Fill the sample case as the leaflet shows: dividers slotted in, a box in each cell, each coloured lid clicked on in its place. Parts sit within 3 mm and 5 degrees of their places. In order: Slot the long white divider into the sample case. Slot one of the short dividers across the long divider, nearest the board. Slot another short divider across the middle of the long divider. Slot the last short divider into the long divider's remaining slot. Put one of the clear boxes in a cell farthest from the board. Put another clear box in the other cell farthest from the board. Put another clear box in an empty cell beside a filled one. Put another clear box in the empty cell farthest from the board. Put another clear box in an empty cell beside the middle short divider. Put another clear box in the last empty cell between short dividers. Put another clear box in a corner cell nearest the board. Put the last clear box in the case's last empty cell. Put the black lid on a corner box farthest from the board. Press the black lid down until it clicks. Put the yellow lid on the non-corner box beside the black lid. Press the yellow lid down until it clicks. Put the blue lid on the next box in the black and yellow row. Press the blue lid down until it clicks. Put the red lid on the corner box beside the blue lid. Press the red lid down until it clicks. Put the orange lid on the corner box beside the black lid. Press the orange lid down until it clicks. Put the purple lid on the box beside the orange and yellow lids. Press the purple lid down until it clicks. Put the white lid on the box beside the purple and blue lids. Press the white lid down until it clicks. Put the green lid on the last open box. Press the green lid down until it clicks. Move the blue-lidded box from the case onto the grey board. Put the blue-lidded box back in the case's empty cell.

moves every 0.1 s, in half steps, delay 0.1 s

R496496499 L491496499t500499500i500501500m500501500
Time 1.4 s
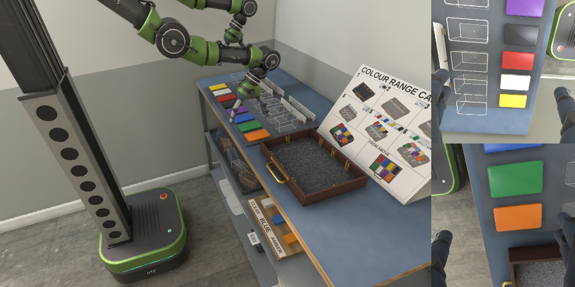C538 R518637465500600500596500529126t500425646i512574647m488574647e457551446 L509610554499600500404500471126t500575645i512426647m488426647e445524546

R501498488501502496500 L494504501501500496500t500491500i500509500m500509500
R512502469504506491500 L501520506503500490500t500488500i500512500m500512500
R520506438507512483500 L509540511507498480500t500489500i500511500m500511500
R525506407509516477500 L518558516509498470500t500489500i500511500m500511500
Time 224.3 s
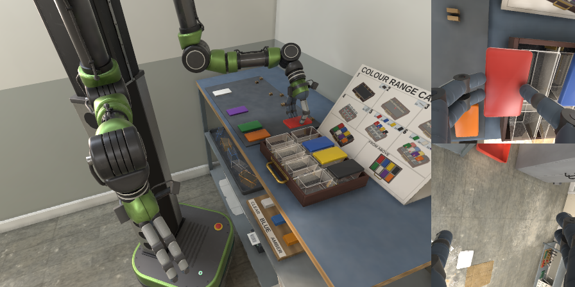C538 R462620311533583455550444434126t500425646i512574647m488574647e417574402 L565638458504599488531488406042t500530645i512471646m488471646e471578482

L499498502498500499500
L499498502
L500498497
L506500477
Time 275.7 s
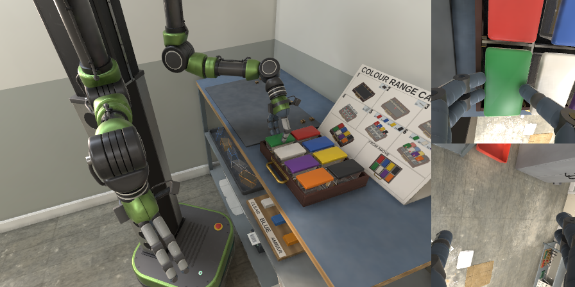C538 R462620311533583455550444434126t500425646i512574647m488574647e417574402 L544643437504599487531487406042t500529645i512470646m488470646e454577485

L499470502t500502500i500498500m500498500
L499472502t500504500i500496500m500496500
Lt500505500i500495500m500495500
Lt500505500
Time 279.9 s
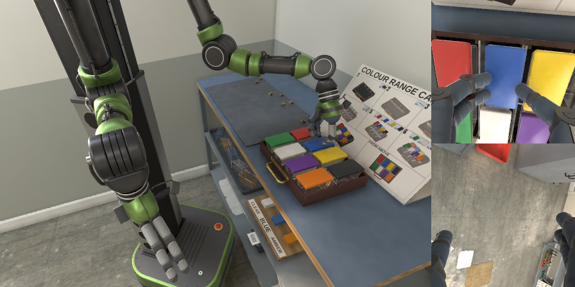C538 R462620311533583455550444434126t500425646i512574647m488574647e417574403 L576639424497600509531510405030t500524646i512477647m488477647e493572469

L499518502
hold
L499506502
Lt500501500
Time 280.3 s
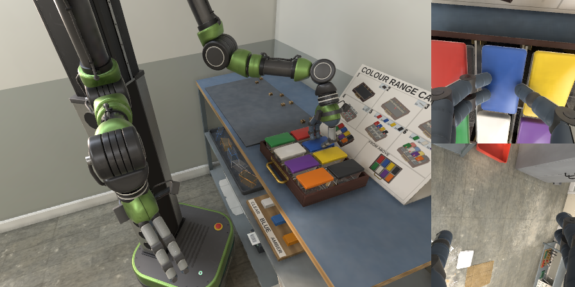C538 R462620311533583455550444434126t500425646i512574647m488574647e417574403 L576641424497600509531509405029t500523645i512477647m488477647e494572469

L498506503
L497504508
L495504511
L494504515t500502501
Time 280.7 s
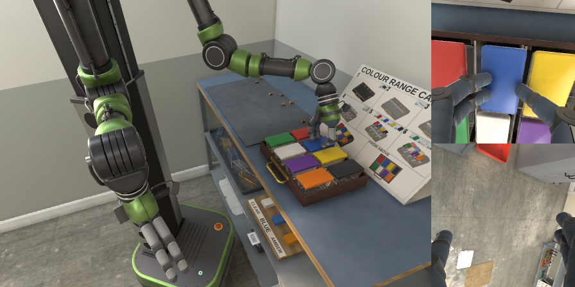C538 R462620311533583455550444434126t500425646i512574647m488574647e417574402 L576641424497600509531509405029t500523645i512477647m488477647e494572469

L494504515
hold
hold
L495506506t500499500
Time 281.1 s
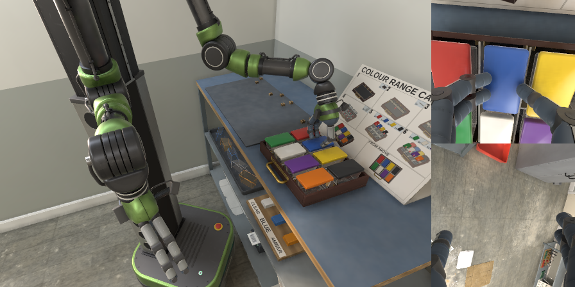C538 R462620311533583455550444434126t500425646i512574647m488574647e417574402 L576641425497600508531509405032t500526646i512477647m488477647e493573470

hold
L495504506t500498500
L496500505500500500500
L495492506492500497500t500498500
L495484506484500495500t500498500
L496484505484500495500t500499500
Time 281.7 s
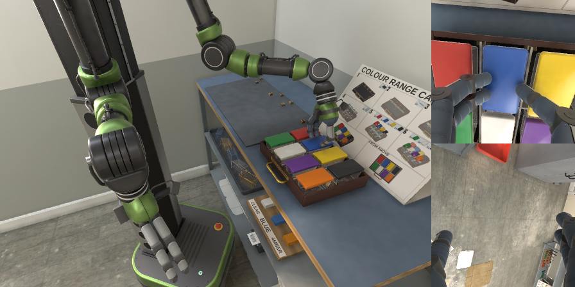C538 R462620311533583455550444434126t500425646i512574647m488574647e417574402 L576641426498600507531508405030t500524646i512477647m488477647e492573471

hold
Lt500501500
L498498499498500499500
hold
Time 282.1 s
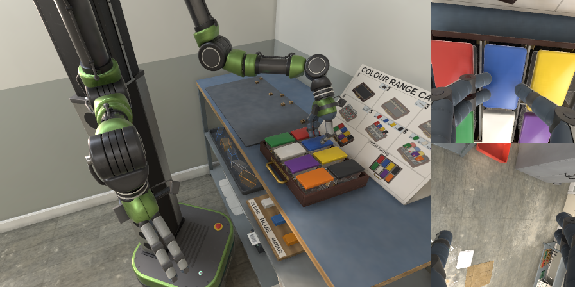C538 R462620311533583455550444434126t500425646i512574647m488574647e417574403 L575639426500600500531500405029t500524646i512477647m488477647e489574472

hold
L499500502t500495500i500505500m500505500
L498502503
Lt500495500i500505500m500505500
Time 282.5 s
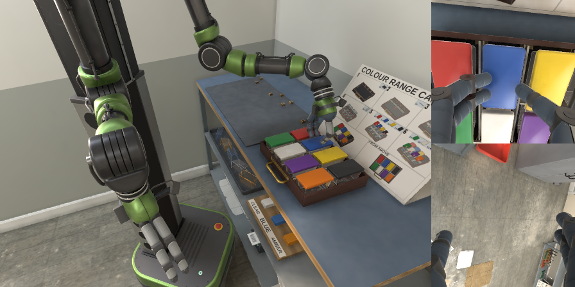C538 R462620311533583455550444434126t500425646i512574647m488574647e417574402 L575639426500600500531500405029t500524646i512478647m488478647e489574473

Lt500498500i500501500m500501500
L499502502t500498500i500501500m500501500
L499504502i500501500m500501500
L499512502
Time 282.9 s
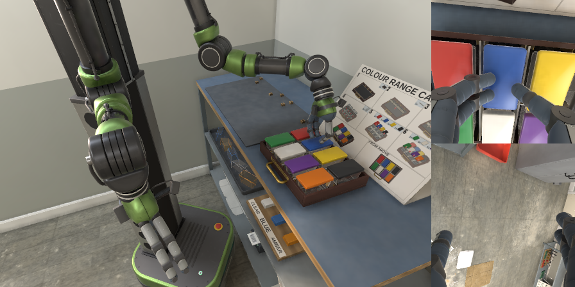C538 R462620311533583455550444434126t500425646i512574647m488574647e417574403 L575640426500600500531500405020t500519646i512482647m488482647e489574473

L498520503
L498530503
L496534505
L496536505
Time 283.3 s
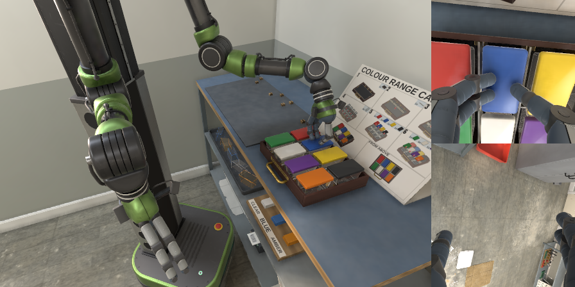C538 R462620311533583455550444434126t500425646i512574647m488574647e417574402 L576641426500600500531500405018t500518645i512483646m488483646e490574473

L496536505
Lm500499500
hold
Li500500501
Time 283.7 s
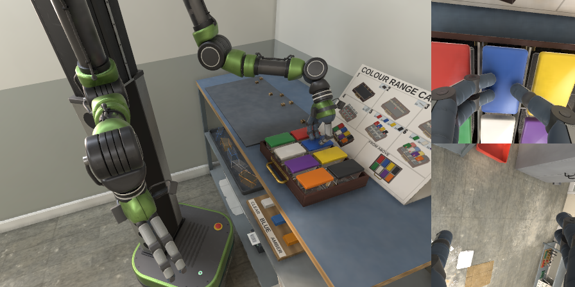C538 R461620311534583455550444434126t500425646i512574647m488574647e417574402 L576642426501600499531499405018t500518645i512482646m488483646e490573472

Lm500500501
L495538506
L496542505
L496544505
hold
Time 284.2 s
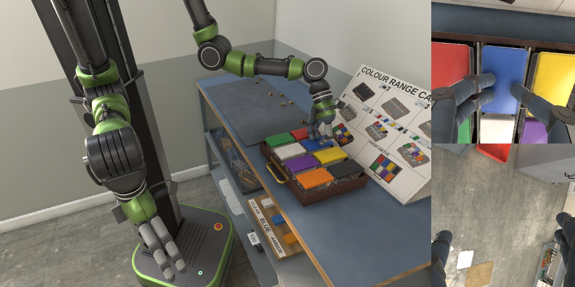C538 R461620311534583455550444434126t500425646i512574647m488574647e417574402 L576642426501600499531499405019t500517645i512482645m488482645e490574472

hold
hold
L495518506t500502501i500499501m500498501
L495496506t500509501i500492501m500492501
L496486505t500517501i500484501m500484501
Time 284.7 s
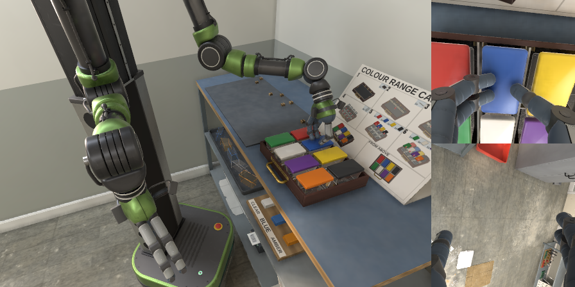C538 R461620311534583455550444434126t500425646i512574647m488574647e417574402 L576642426501600499531499405019t500518645i512482646m488482645e490574472

L497480500t500519501i500482501m500482501
L497480498t500517500i500485500
Lt500507500i500493500
hold
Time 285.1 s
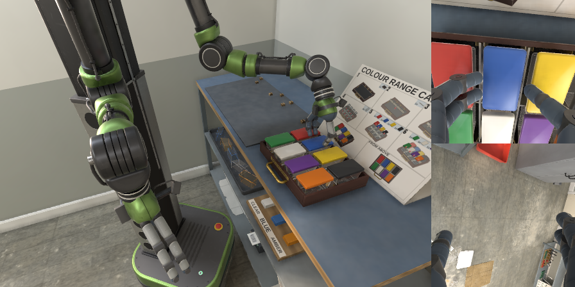C538 R462620311533583455550444434126t500425646i512574647m488574647e417574402 L576639426500600500531500405055t500537645i512465646m488465646e489574473

hold
hold
hold
hold
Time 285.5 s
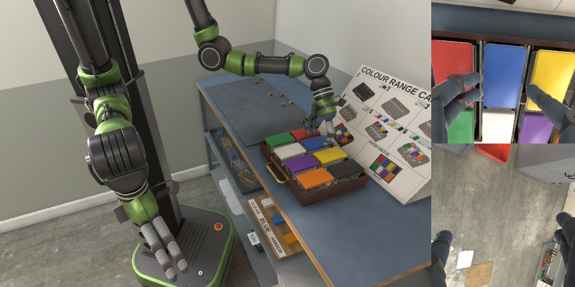C538 R462620311533583455550444434126t500425646i512574647m488574647e417574402 L575639426500600500531500405057t500538646i512464646m488464646e489574473

hold
hold
hold
hold
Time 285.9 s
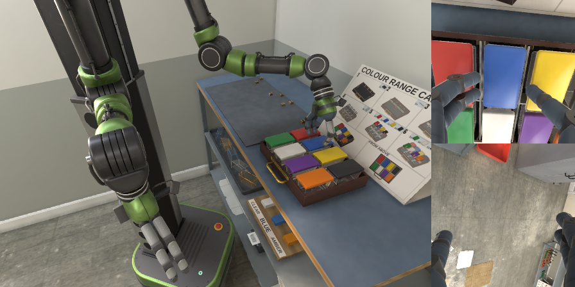C538 R462620311533583455550444434126t500425646i512574647m488574647e417574403 L575639426500600500531500405057t500538646i512464646m488464646e489574473

L498510503
L499520504
L498526506
L498524503
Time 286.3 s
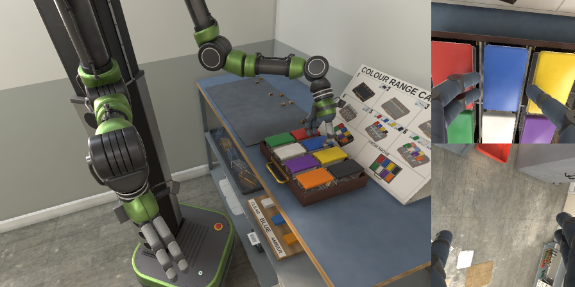C538 R462620311533583455550444434126t500425646i512574647m488574647e417574402 L575641427500600500531500405057t500538646i512464646m488464646e489574473

hold
hold
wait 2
Lt500495500i500505500m500505500
hold
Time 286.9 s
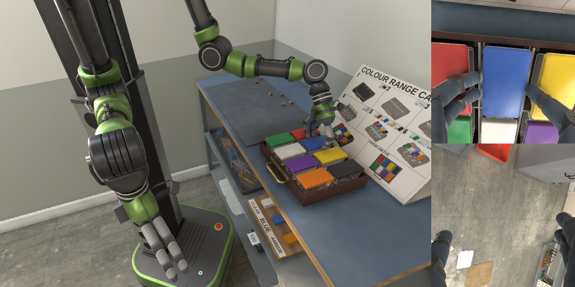C538 R462620311533583455550444434126t500425646i512574647m488574647e417574402 L575643427500600500531500405057t500538646i512464646m488464646e490574473

Lt500495500i500505500
Lt500498500i500501500m500501500
Lt500493498i500504499m500505499
Lt500488498i500508499m500508499
L499500502498500499500t500487497i500509498m500510498
L498498503492500497500i500510498m500510498
L495494506488500496500i500511498m500511498
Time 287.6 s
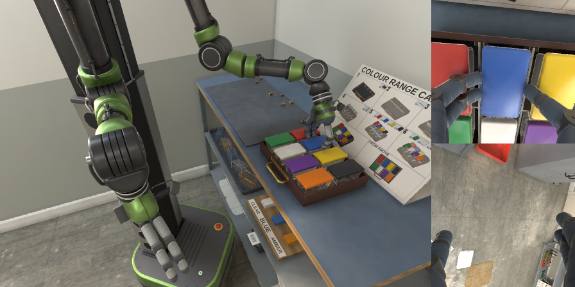C538 R462620311533583455550444434126t500425646i512574647m488574647e417574402 L575643427500600500531500405051t500534645i512466646m488466646e489574473

L496490509484500495500
L496488509484500495500t500490498i500508499
L498480506486500495500t500489498i500508499m500508499
L497480508491500496500
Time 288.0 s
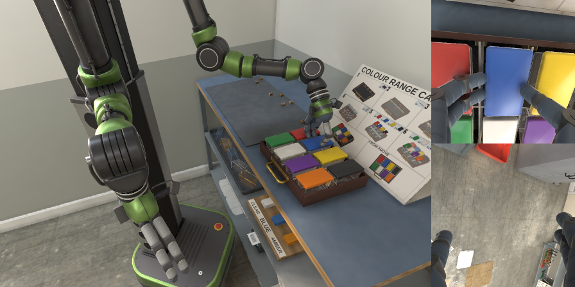C538 R462620311533583455550444434126t500425646i512574647m488574647e417574402 L575642428503600492531491405042t500530644i512471646m488471646e487575475

L496482509
L495486511
L493488513
L495490511
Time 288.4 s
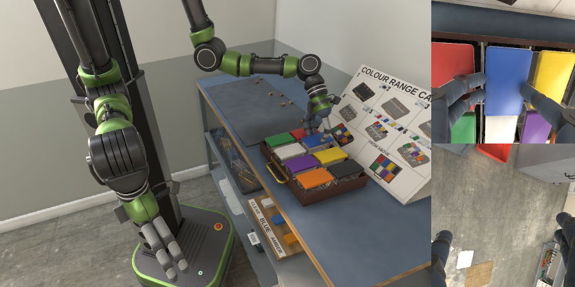C538 R462620311533583455550444434126t500425646i512574647m488574647e417574402 L575639429504599488531487406042t500530645i512471646m488471646e484575476

L496494509
hold
hold
hold
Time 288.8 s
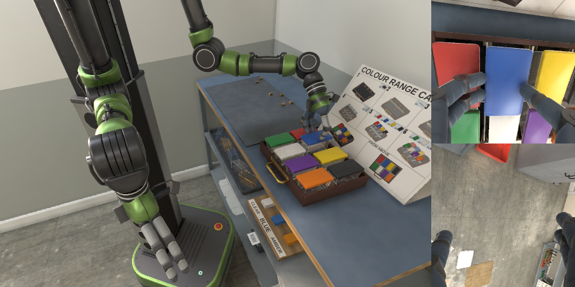C538 R462620311533583455550444434126t500425646i512574647m488574647e417574402 L574638430504599488531487406042t500530645i512471646m488471646e483576477

hold
hold
L498496499
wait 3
R517500510t500504500i500496500m500496500 L498480499
R542500520t500512500i500488500m500488500 L500462497
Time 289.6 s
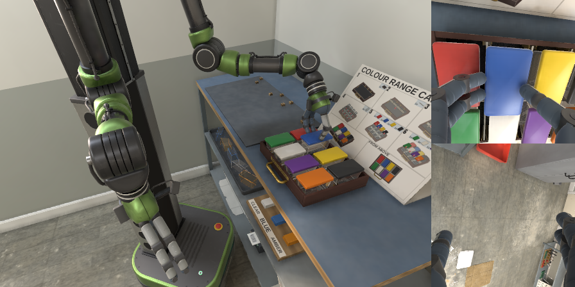C538 R462620311533583455550444434126t500425646i512574647m488574647e417574402 L574638430504599488531487406042t500530645i512471646m488471646e483576476

R575500539505500496500 L498444496
R597500553511498491500t500511499i500489499m500489499 L493436500
R610500567518496486500t500511499i500490499m500490499 L474442518499498502500
R613500576523496482500t500511500i500489500m500489500 L455456542
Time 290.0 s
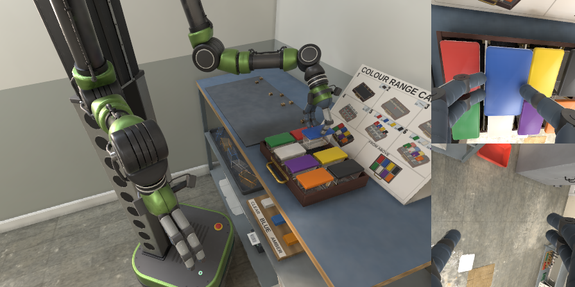C538 R473620317534584457549445432107t500437646i512561647m488561647e413574399 L574630430505599488531487406042t500530645i512471646m488471646e483576477

R610502587527496480500t500512500i500488500m500488500 L434476564500496500500
R604502595529496477500t500504501i500497501m500497501 L423490575500496500500
R593504604532494476500t500515500i500489500m500489500 L417498581500494500500
R582506611533494475500t500505500i500495500m500495500 L416502582
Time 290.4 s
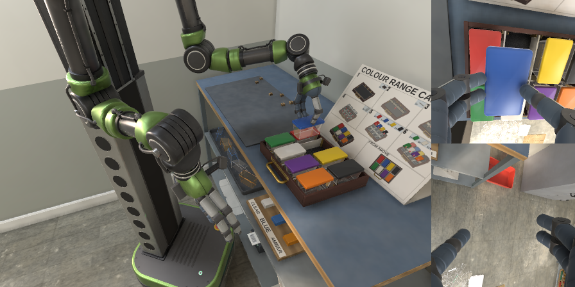C538 R492621331544585469545450426083t500450646i512549647m488549647e412575392 L565625438505599487533486406042t500530645i512471646m488471646e472578480

R568508621533494475500i500496500m500496500 L414502581502496501500
R555510629533494475500t500506499i500494500m500494500 L417504581502496501500
R542512634530494475500t500499500i500499500m500499500 L419510577502496501500
R531514638529496477500 L423518573502496501500
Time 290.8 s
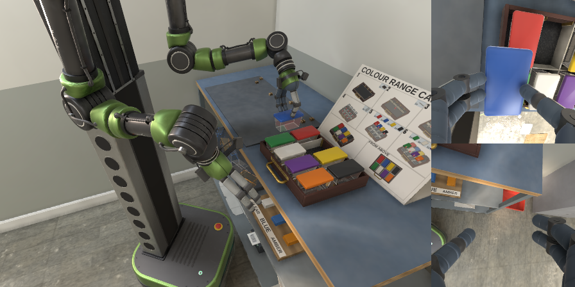C538 R505622351555582486541458419071t500456646i512544647m488544647e408575390 L551625452505599487535486407042t500530645i512471646m488471646e456578482

R523516640528496478500i500502500m500502500 L429530567502496501500
R515518639528496478500 L437540560502496501500
R511518641528496478500 L446548555
R510520640528496478500 L452552549
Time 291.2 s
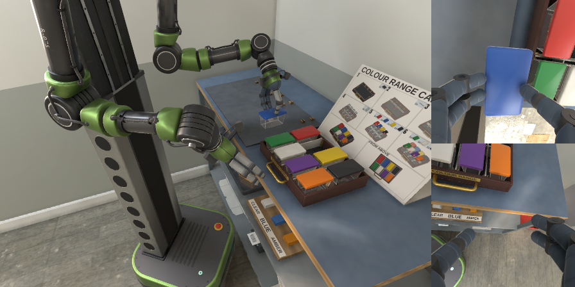C538 R510624374565576500538467414071t500455646i512543647m488543647e399573388 L539630464505599488537487408042t500530645i512471646m488471646e444576480

R505522640528494478500 L463554537500498500500
R503522640528494478500 L474552526
R497522638527496480500 L485544514
R493524636527496480500 L493536507
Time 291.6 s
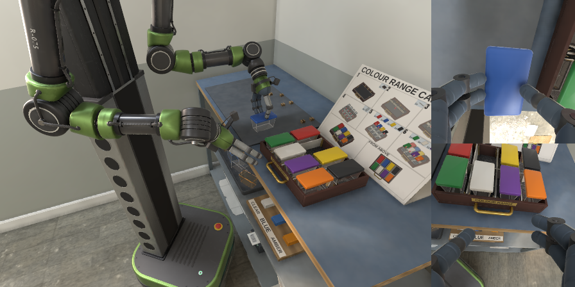C538 R511628398573567512537476410071t500455646i512544647m488544647e392571379 L532639470505599488538487409042t500530645i512471646m488471646e439574477

R488524632526496482500 L496522502502500501500
R485526630526496482500
R485526630526496482500
R486528628526496482500
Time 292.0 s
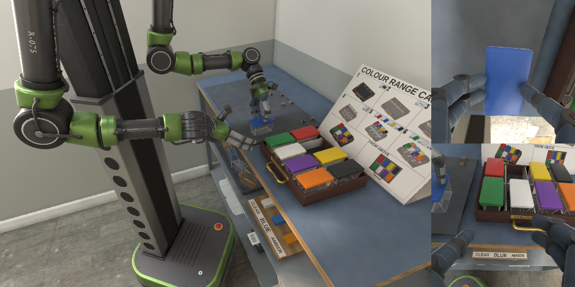C538 R510631421579556523537485408071t500455646i512544647m488544647e395571366 L531643471505599488538487409042t500530645i512471646m488471646e439574477

R490530623524496480500 L500500500
R493534619523496482500
R501542612522496484500
R511546604518496486500
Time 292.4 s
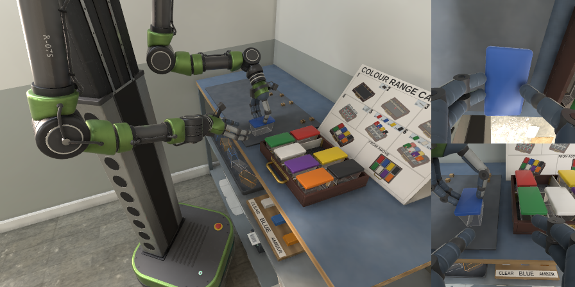C538 R508636443584543532538495408071t500455646i512544647m488544647e407574361 L531644471505599488538487409042t500530645i512471646m488471646e439574477

R527550589511498491500
R539552573
R543546553
R539540538
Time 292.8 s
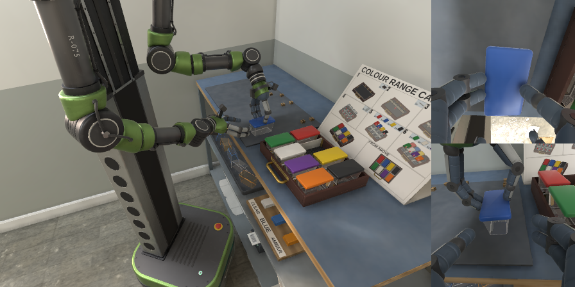C538 R512644459586535536539500408071t500455646i512544647m488544647e421577370 L531644471505599488538487409042t500530645i512471646m488471646e439574477

R526526522
hold
R503504502
hold
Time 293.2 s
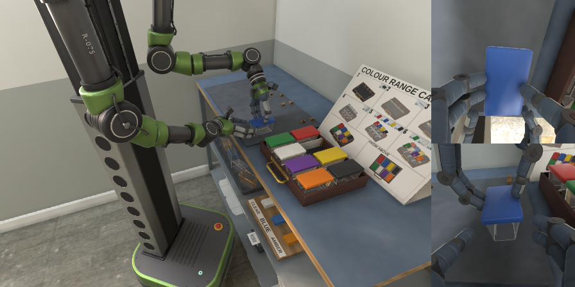C538 R517649464586535536539500408071t500455646i512544647m488544647e428578377 L532644471504599488539487409042t500530645i512471646m488471646e439574477

hold
hold
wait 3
R498500499
hold
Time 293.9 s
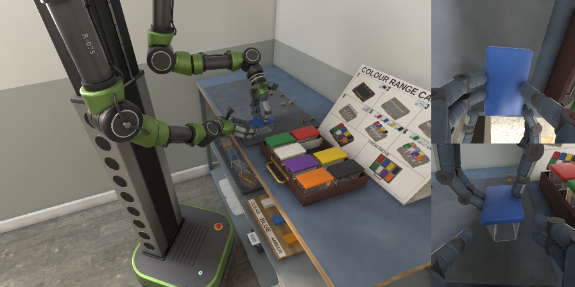C538 R517650464586536536539500408071t500455646i512544647m488544647e428578378 L532644471505599488539487409042t500530645i512471646m488471646e439574477

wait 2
R516504505t500505500i500495500m500495500
R533510512
R549516518
R554520521t500501500i500499500m500499500
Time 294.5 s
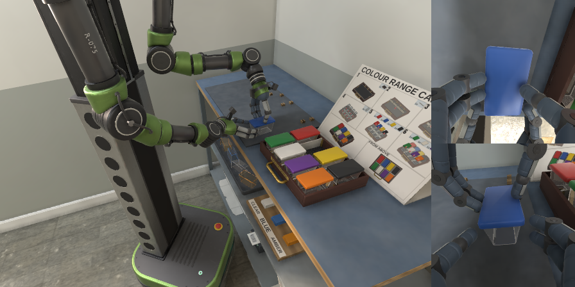C538 R521651465586535536539500408064t500459646i512540647m488540647e430578380 L531644471505599488539487409042t500530645i512471646m488471646e439574477

R549520521t500509499i500493499m500493499
R542516518t500503500i500497500m500497500
R529512514t500509498i500493499m500493499
R519508508t500498500i500501500m500501500
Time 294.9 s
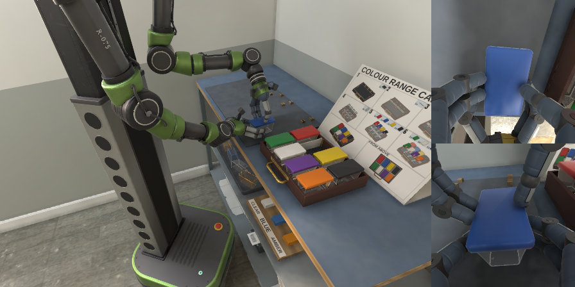C538 R529654468586535536539500408054t500464645i512536646m488536646e439577388 L532644471504599488539487409042t500530645i512471646m488471646e439574477

R509504504i500501500m500501500
hold
hold
hold
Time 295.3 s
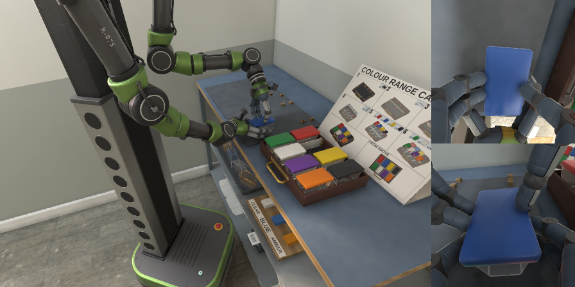C538 R531655469586535536539500408056t500463645i512536646m488536646e443576391 L532644471504599488539487409042t500530645i512471646m488471646e439574477

Rt500504500i500496500m500496500
Rt500505500i500495500m500495500
hold
Rt500505500i500495500m500495500
Rt500505500i500495500m500495500
Rt500505500i500495500m500495500
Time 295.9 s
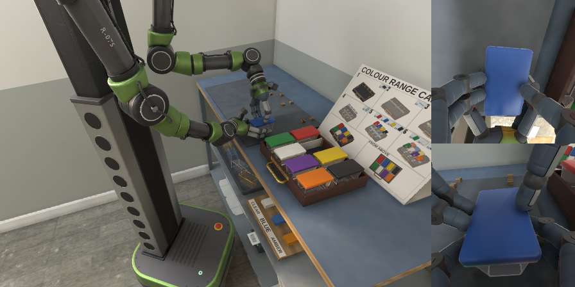C538 R531655469586536536539500408047t500468645i512531646m488531646e443576391 L532644471504599488539487409042t500530645i512471646m488471646e439574477

Rt500500501i500495500m500495500
Rt500499500i500501500m500495500
Rm500495500
Rt500504499i500497500m500499500
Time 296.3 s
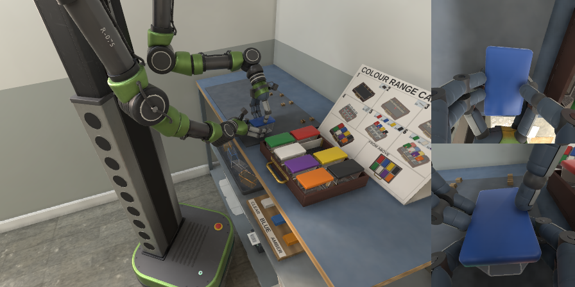C538 R531655469586536536539500408042t500469646i512529647m488526647e443576391 L532644471505599488539487409042t500530645i512471646m488471646e439574477

Rt500511497i500492498m500495498
Rt500517495i500487497m500490497
Rt500518495i500487496m500488496
hold
Rt500516496i500487497m500488497
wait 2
L498496499
L498490499
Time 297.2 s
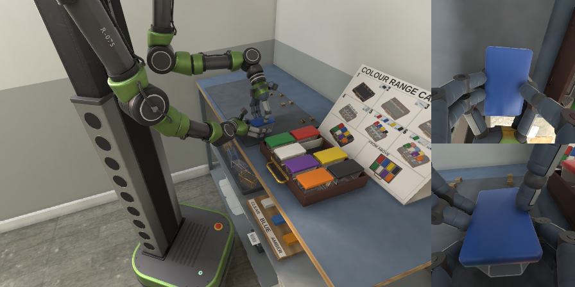C538 R531655469586536536539500408038t500471645i512528646m488525646e443576391 L532644471504599488539487409042t500530645i512471646m488471646e439574477

L498484499
L498480499
L497476500
L496478499t500495499i500507499m500507499
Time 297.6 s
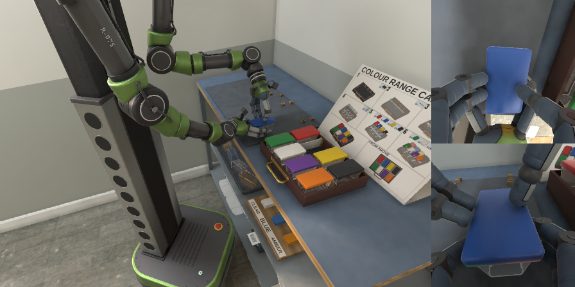C538 R531655469586536536539500408038t500472645i512528647m488526646e443576391 L532642471505599488539487409030t500522643i512475645m488475645e439574477

L496484499t500496500i500506500m500506500
Lt500495499i500506499m500506499
L498496499t500502503i500501502m500501502
Lt500502503i500501502m500501502
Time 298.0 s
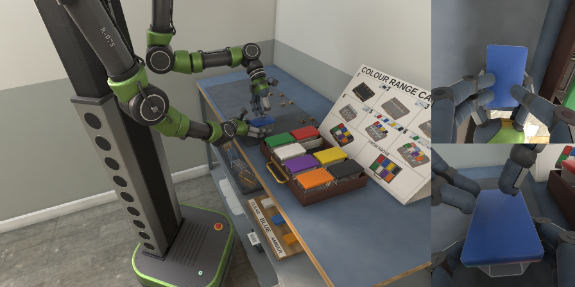C538 R531655469586536536539500408038t500472645i512528647m488526646e443576391 L531639471505599488538487409017t500516642i512482645m488482645e438574477

Lt500502503
L500500500502500501500t500511502i500490501m500490501
L506500499506500502500t500519500i500481500m500481500
L510502500510498503500t500521500i500479500m500479500
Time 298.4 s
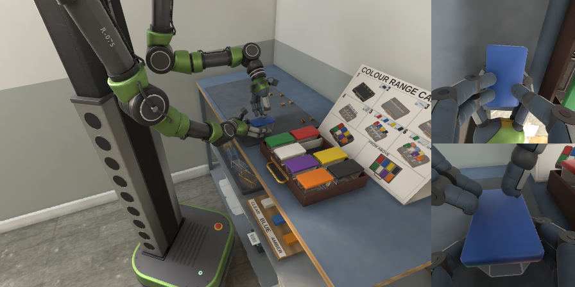C538 R531655469586536536539500408038t500472645i512528647m488526646e443576391 L531639471504599488539488409021t500520645i512482647m488482647e438574477

L513504499512498504500
L516504499514498505500
L516504499514500505500t500502500
L516502499512500504500
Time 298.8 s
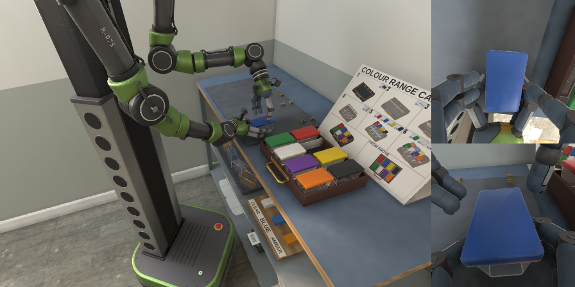C538 R531655469586536536539500408038t500472645i512528647m488526646e443576391 L534640472502600495540494408061t500540645i512462647m488462647e441575479

hold
hold
hold
hold
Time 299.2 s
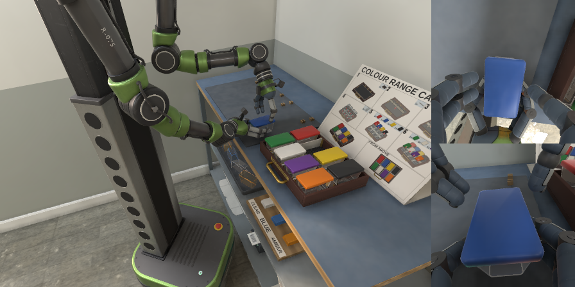C538 R531655469586536536539500408038t500472645i512528647m488526646e443576391 L536640472500600500540500408062t500540645i512461647m488461647e443576480

hold
L498510499
L498522499500498500500
L498530499
Rt500514496i500486496m500487496 L496528499
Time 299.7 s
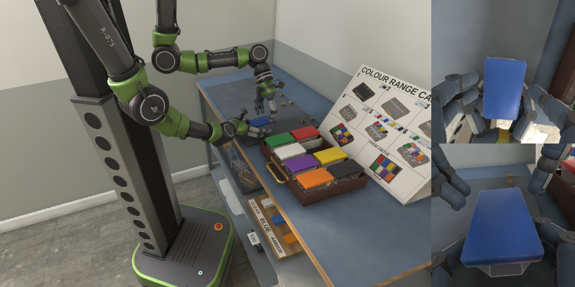C538 R531655469586536536539500408038t500472645i512528647m488526646e443576391 L536642472500600500540500408062t500540645i512461647m488461647e443576480

L496518499
hold
hold
hold
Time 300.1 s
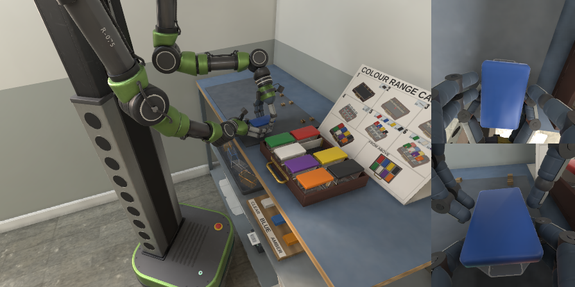C538 R531655469586536536539500408038t500472645i512528646m488525646e443576391 L536646472500600500540500409062t500540645i512461647m488461647e444576480

Lt500496500i500504500m500504500
Lt500495500i500505500m500505500
Lt500495500i500505500m500505500
Lt500495500i500505500m500505500
Lt500501500i500505500m500505500
